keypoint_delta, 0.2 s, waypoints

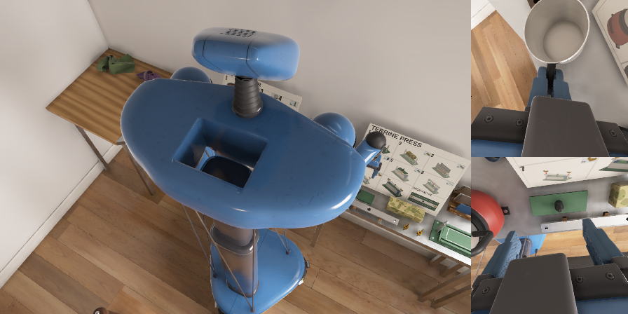R 470 1376 778, 0 100 0, 90 0 -44, 94. L -175 1470 1075, -50 82 27, 84 38 39, 11. Base. Camera 1549, -5 85 53, 100 6 0

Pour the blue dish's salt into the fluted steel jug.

R500500500 L493514515491496498510504507 B500500500
